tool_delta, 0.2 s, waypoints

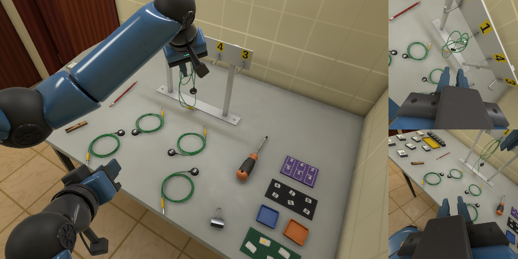R -175 450 288, 4 54 84, 87 -43 23, 22. L -5 378 563, 12 88 46, 95 -24 22, 20. Camera 1424, 1 74 67, 100 -2 0

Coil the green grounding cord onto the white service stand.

R500500500 L500500500
